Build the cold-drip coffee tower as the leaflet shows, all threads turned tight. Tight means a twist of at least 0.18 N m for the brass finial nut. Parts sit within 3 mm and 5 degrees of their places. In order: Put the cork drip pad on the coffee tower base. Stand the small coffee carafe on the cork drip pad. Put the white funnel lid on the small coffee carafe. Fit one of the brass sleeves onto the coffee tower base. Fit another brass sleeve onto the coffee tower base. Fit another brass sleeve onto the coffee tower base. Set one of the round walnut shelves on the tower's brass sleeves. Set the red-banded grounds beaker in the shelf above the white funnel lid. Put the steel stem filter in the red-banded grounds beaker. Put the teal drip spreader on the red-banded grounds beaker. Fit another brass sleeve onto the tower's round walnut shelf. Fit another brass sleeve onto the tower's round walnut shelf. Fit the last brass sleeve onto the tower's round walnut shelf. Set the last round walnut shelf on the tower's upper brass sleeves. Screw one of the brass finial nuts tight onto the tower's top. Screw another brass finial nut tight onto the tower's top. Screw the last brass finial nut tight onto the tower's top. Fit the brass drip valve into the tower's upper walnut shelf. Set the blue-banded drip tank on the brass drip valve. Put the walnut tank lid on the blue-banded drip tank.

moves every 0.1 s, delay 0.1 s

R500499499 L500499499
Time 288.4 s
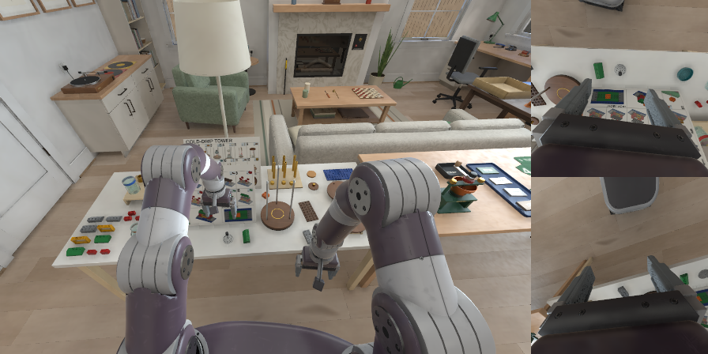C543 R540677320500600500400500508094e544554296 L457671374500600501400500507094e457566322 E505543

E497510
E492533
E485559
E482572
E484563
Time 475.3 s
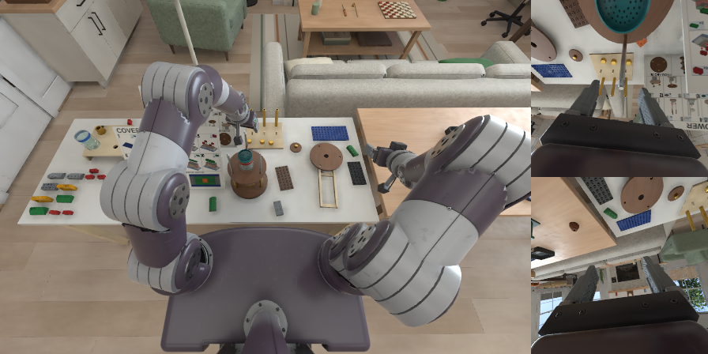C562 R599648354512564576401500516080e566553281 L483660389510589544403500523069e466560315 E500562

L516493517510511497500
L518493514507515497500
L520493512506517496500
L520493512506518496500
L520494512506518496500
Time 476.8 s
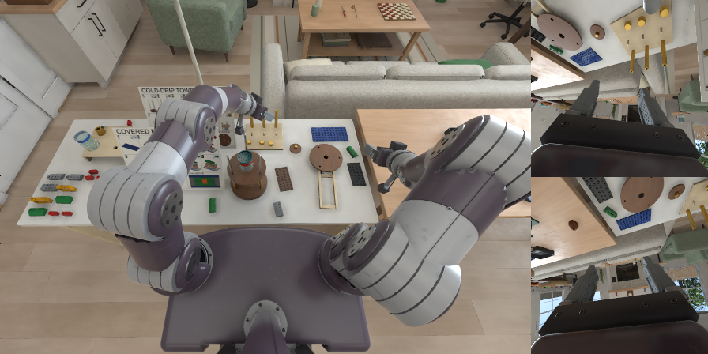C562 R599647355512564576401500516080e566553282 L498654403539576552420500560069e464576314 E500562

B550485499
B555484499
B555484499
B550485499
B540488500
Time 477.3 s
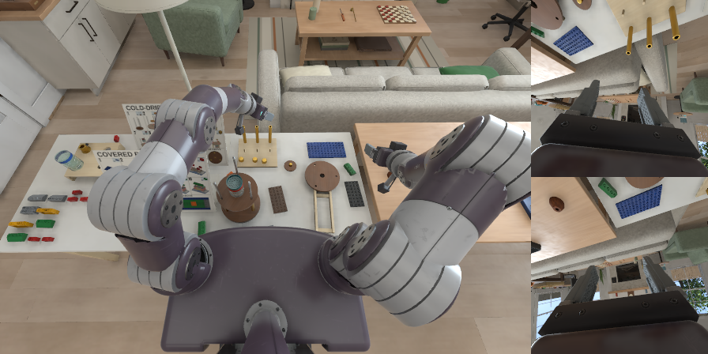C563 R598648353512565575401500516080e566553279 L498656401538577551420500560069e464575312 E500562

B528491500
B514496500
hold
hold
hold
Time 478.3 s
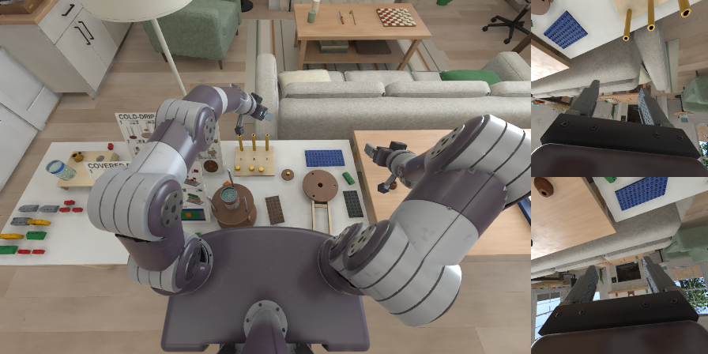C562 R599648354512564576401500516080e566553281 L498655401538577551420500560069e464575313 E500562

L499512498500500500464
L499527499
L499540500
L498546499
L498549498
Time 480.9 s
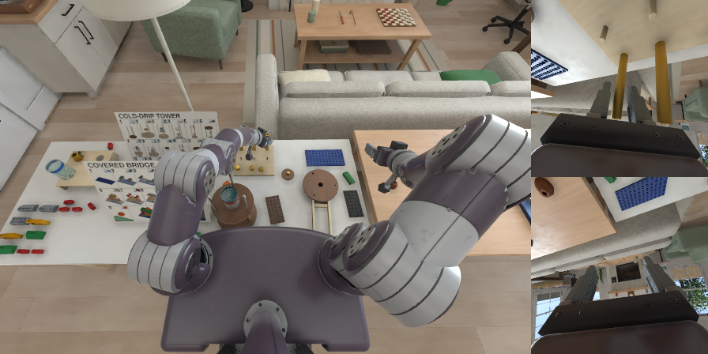C562 R599647354512564576401500516080e566553281 L502706408539576552419500559033e468619325 E500562

hold
hold
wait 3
L499497499
L499486499
L499474498
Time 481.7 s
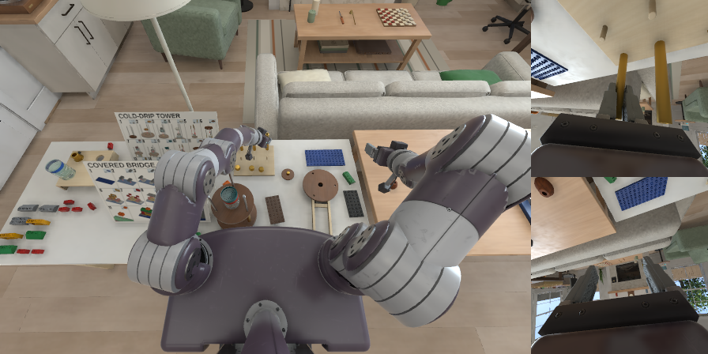C562 R599647354512564576401500516080e566553280 L502704408538576552419500559016e468617325 E500562

L497468493500502500500
L494466486500504500500
L489464477500506500500
L485465468500508500500
L483464464500509500500
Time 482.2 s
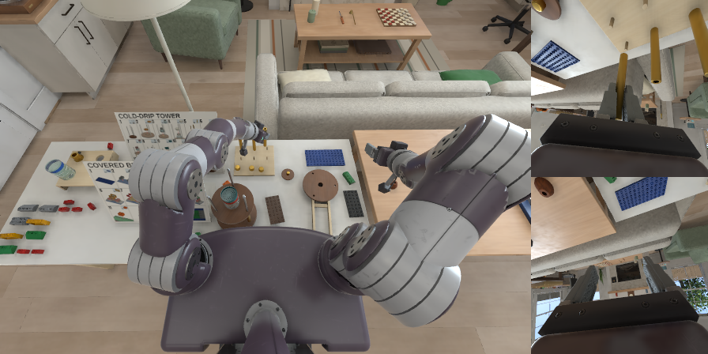C562 R599647354512564576401500516080e566553280 L499689401541576550423500564016e465604320 E500562

L483465463499509500500
Re500501500 L483465463499509500500e486460478
L483465464499509500500
L483464464500509500500
L483466463500509500500
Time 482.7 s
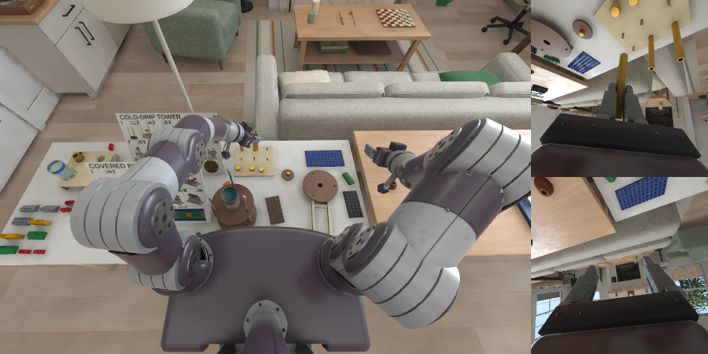C562 R599648354512564576401500516080e566554281 L490672382548577543434499575016e458585306 E500562

L483465463499509499500
L483465463499509499500
L483465464499509500500
L483465464499509500500
L483465463499509500500
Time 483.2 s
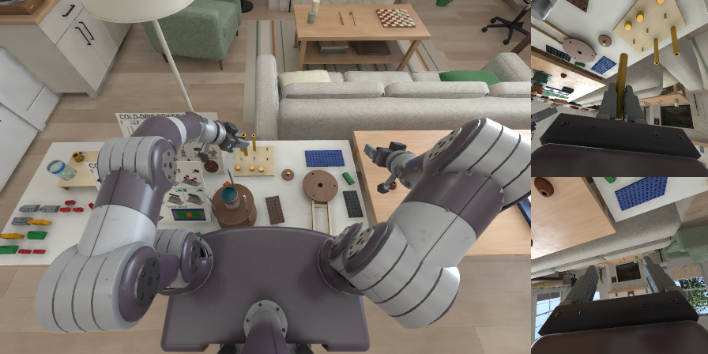C562 R599648354512564576401500516080e566554281 L481653363554576535446499584016e453570289 E500562

L483464463499508500500
L483465464499507500500
L484466464500507500500
L486470468500507500500
L488476473499506500500
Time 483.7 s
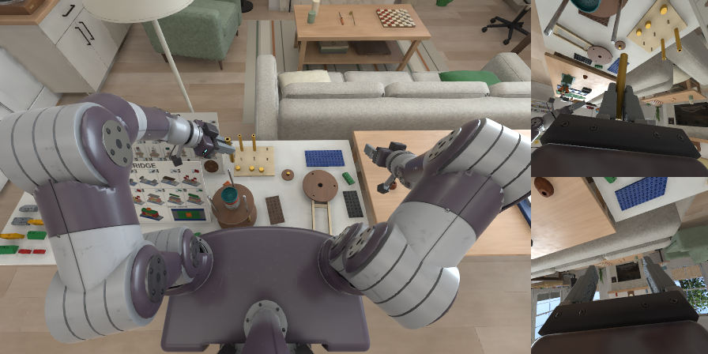C562 R599648354512564576401500516080e566554281 L471634343558577527458499591016e450544277 E500562

L492490482
L496504491
Le496495511
L499502499
hold
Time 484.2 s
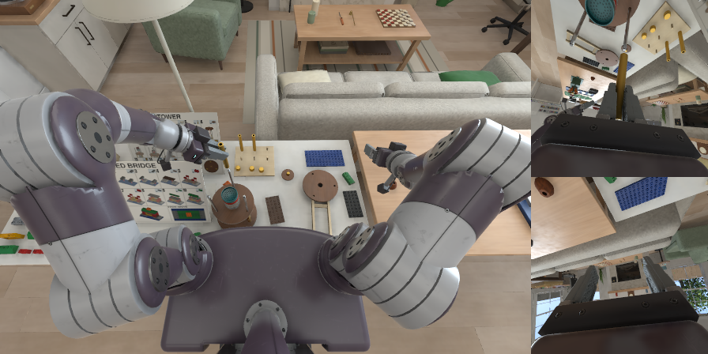C562 R599648354512564576401500516080e566554281 L469633338559577525461500592016e449541276 E500562

hold
hold
L500499499
hold
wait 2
L500503499501500499500
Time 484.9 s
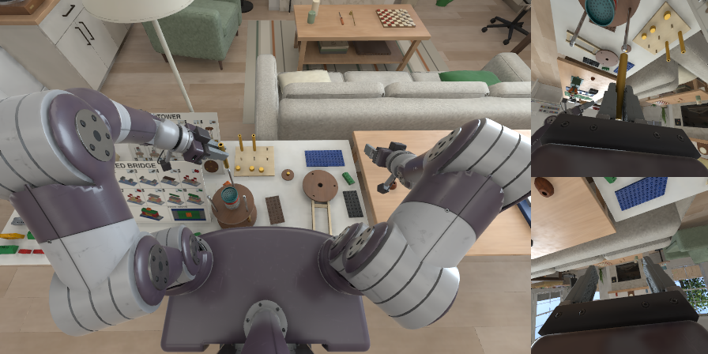C562 R599648354512564576401500516080e566554281 L469633338559577525461500592016e449540277 E500562

L500507499
L500507499501500499500
L500505499
L500504499
L500504499
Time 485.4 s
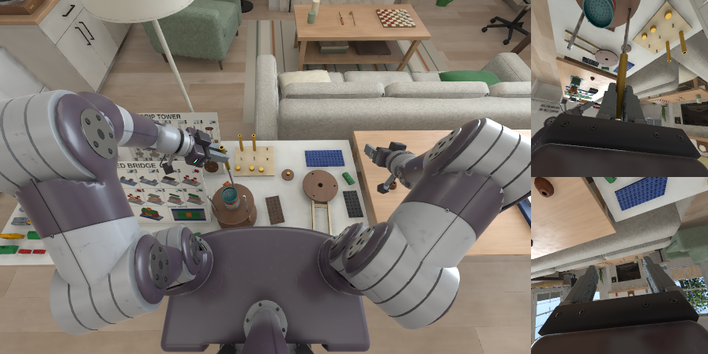C562 R599648354512564576401500516080e566554281 L470636338560576526461500592016e448542278 E500562

L500504499
L499503499
L499502499
hold
hold
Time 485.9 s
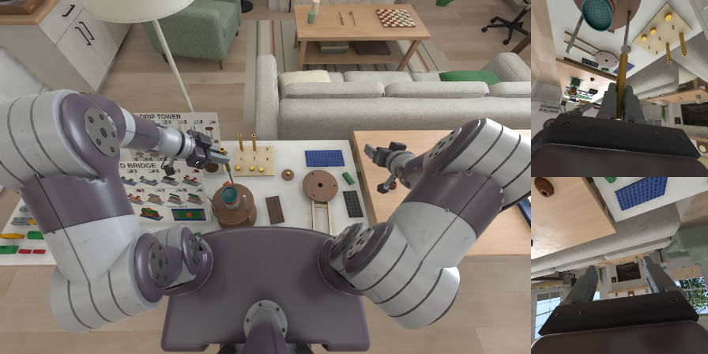C562 R599648354512564576401500516080e566554281 L470638338560576526461499592016e448543279 E500562

hold
L500507499
L500517500e496506514
L500526500
L499531500
L499535499
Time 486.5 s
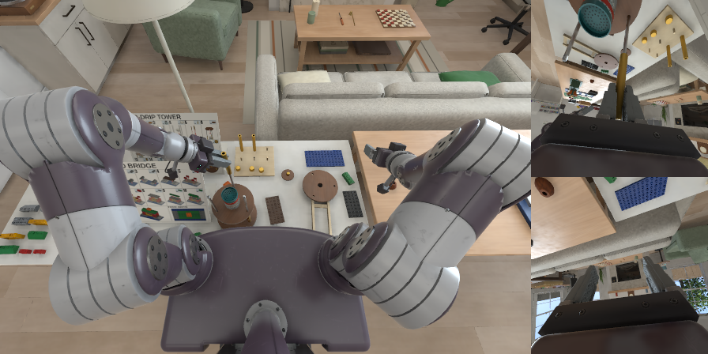C562 R599648354512564576401500516080e566554281 L470646338560576526461500592016e446546285 E500562

L499537499
L500538499
L500537499
L499529499
L499522499
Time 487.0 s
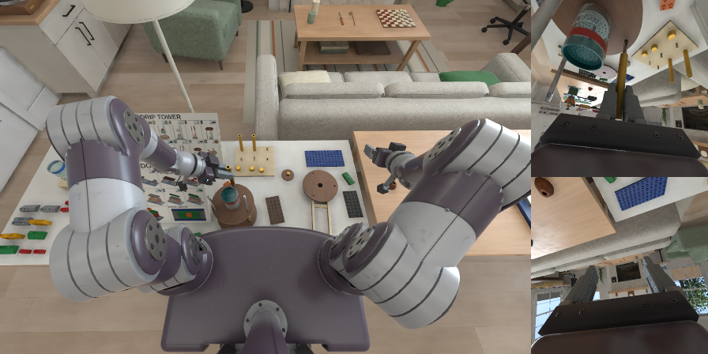C562 R599648354512564576401500516080e566554281 L470667338560575525461500592016e443562297 E500562

L500516499
L500510499
L500504499
hold
hold
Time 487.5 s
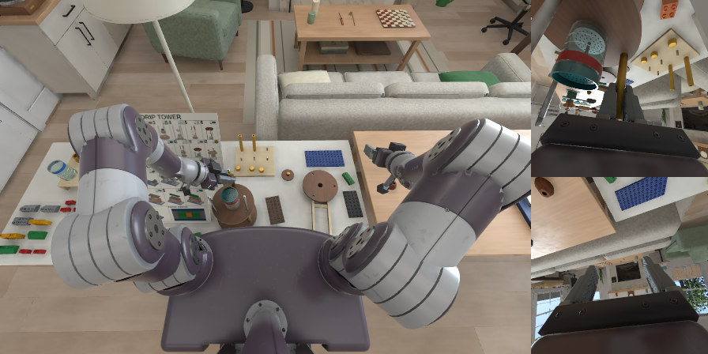C562 R599648354512564576401500516080e566554281 L470673338560575526461499592016e442566299 E500562

hold
L500503499500500501510
hold
hold
hold
L493497497500500500500
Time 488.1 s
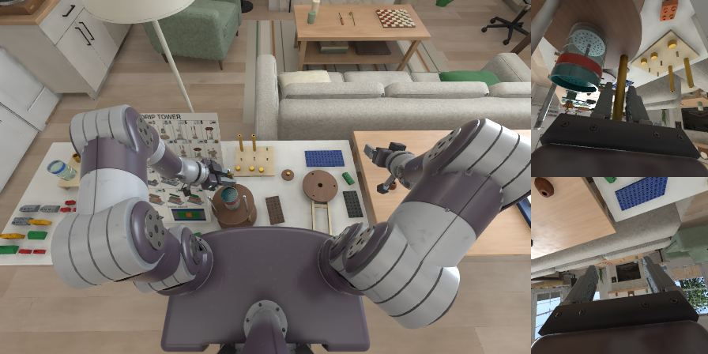C562 R599648354512564576401500516080e566554281 L470674338560576526461499592026e442566299 E500562

L481494492
L472491492
L470488497500498500500
L474482508500494499500
L481476522500489498500
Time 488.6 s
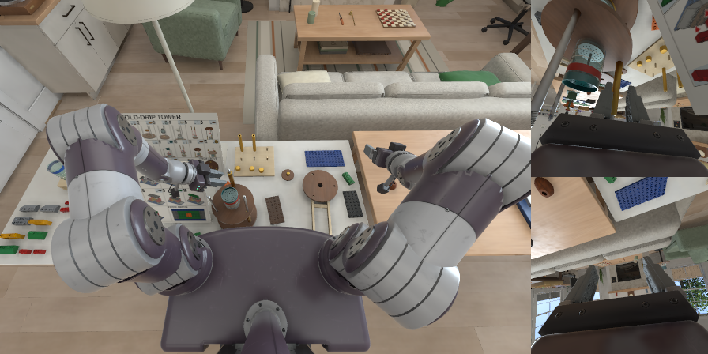C562 R599648354512564576401500516080e566554281 L460671336560576527460499592026e437563296 E500562

L488474536500486498500
L495476544501486498500
L501479550502487498500
L508485553502488498500
L512491550502490498500
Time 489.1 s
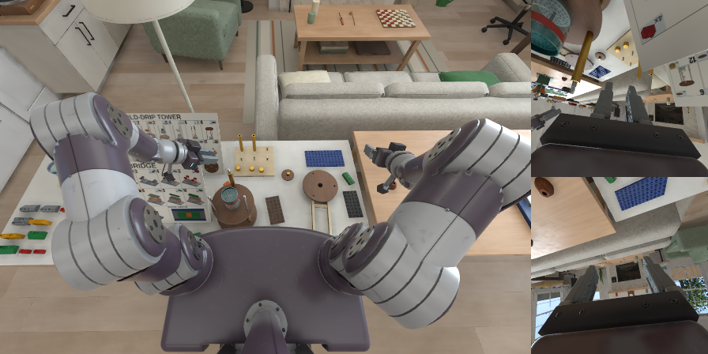C562 R599648354512564576401500516080e566554281 L454658355555573541440500580026e438558297 E500562

L514495545502492498500
L516500542502493498500e509510522
L519506544502492498500e511515524
L522514543503491498500e514522525
L525523539503491499500
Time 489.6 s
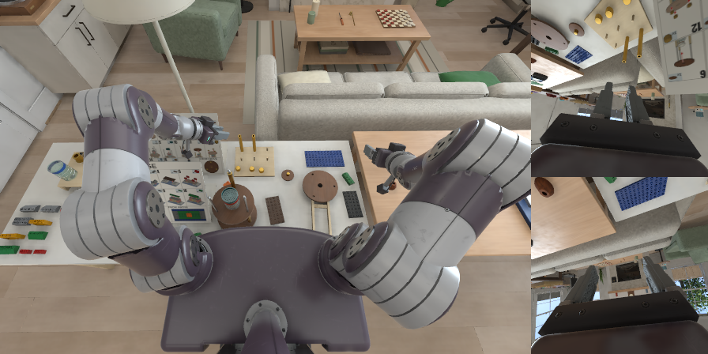C562 R599649354512564576401500516080e566555281 L462658380550570550429501570026e443564308 E500562

L525531533503491499500
L524539526503491498500
L523544518503491498500
L522547513503490499500
L519544510502491499500
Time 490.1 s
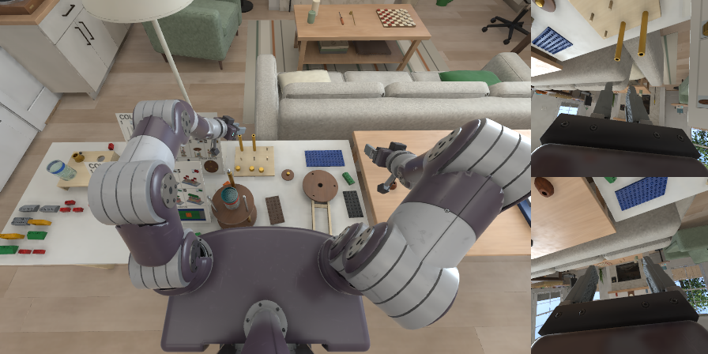C562 R599648354512564576401500516080e566554280 L475675398544566560419501558026e451582319 E500562

L516537507502492499500
L511525504502494500500
L504511500
hold
R499499499
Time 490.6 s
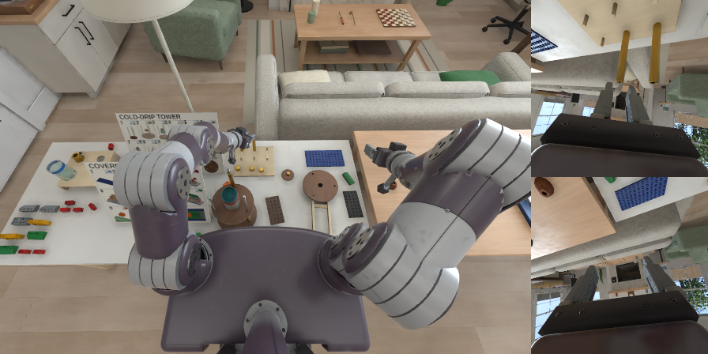C562 R599648354512564576401500516080e566554280 L482691402537564567412500548026e458599320 E500562

hold
hold
L500500499
hold
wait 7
L502508504500500499506
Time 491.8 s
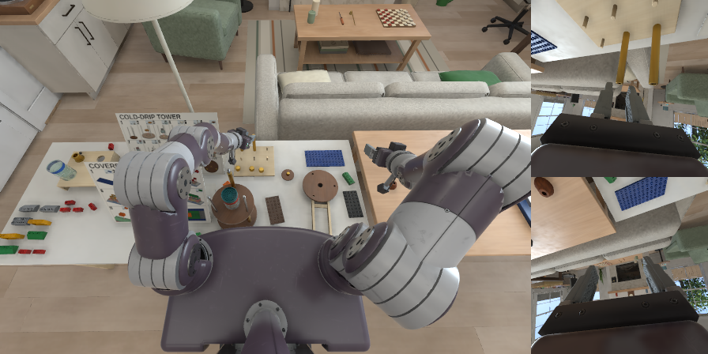C562 R599648354512564576401500516080e566554281 L482691402537564567412500548026e458600320 E500562

L505518508
L506525510
L506527511
L506526510
L505522507
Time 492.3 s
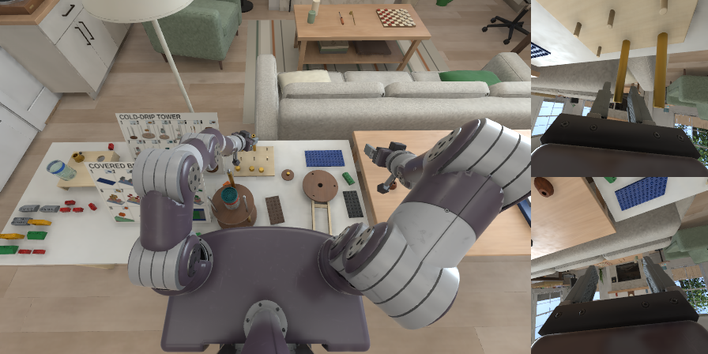C562 R599648354512564576401500516080e566554280 L485703407538564567413501549032e459610323 E500562

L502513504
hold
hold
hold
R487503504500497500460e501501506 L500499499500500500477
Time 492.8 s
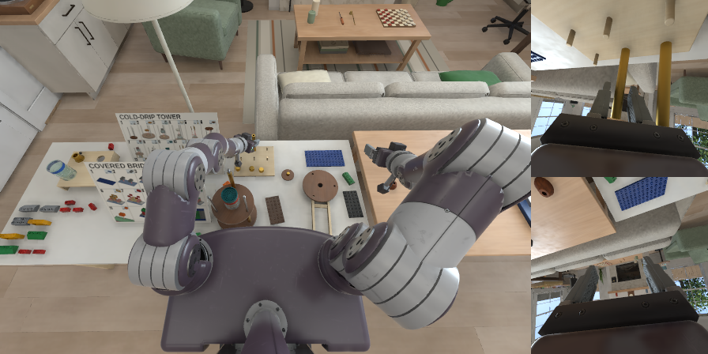C562 R599648354512564576401500516080e566554280 L486707408538564567413501548032e460618325 E500562

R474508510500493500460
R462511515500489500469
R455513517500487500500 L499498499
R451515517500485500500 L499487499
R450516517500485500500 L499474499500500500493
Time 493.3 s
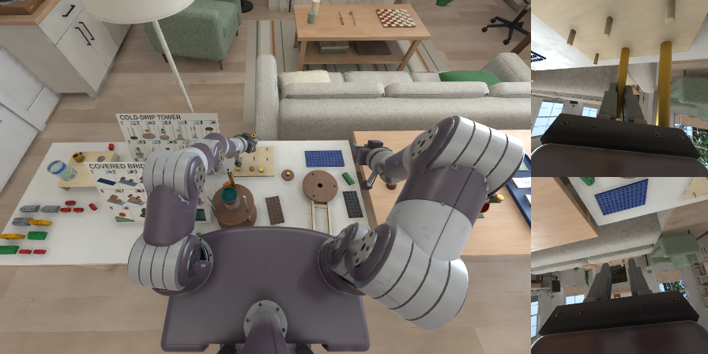C562 R582654361500565576400500500032e564557285 L486707408537564567412501548015e460618325 E500562

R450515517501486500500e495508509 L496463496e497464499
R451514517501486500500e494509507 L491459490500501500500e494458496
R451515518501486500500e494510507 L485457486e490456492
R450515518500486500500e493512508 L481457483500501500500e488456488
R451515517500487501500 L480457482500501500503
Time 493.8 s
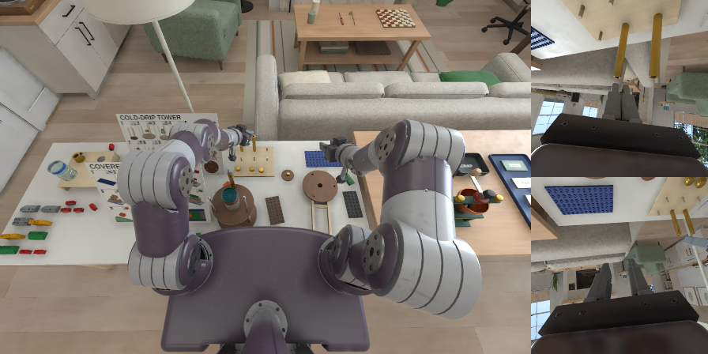C562 R556664371481565574403500475032e558566293 L482688404538564567413500549006e458600322 E500562

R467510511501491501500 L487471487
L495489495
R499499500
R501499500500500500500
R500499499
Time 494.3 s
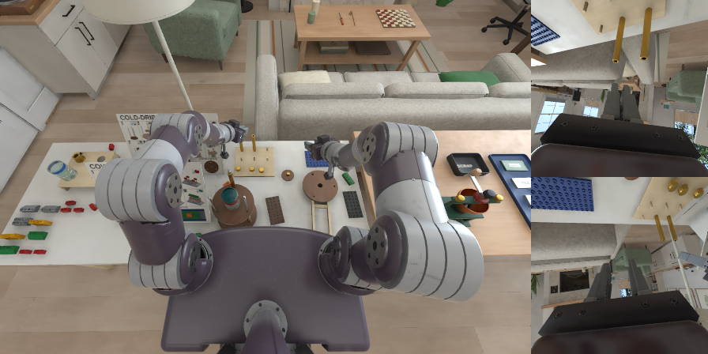C562 R545667375473564572406500465032e554571297 L477679400538564567413500549008e455588318 E500562

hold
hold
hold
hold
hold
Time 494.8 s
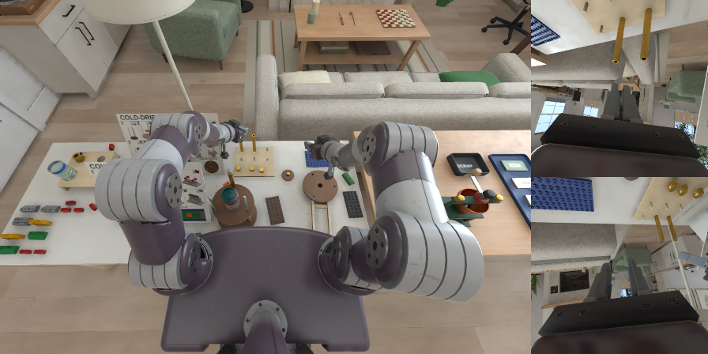C562 R545667375473564572406500465032e554571297 L477679400538564567413500549008e455588318 E500562

L505512500500500500524
L510524502500499500500
L512530503
L511527502
L507516500
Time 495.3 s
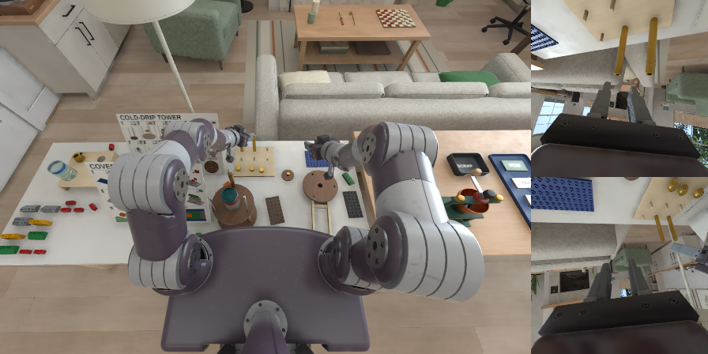C562 R545667375473564572406500465032e554571297 L482690402538564567413500549032e458599320 E500562

L502505499
hold
hold
hold
hold
hold
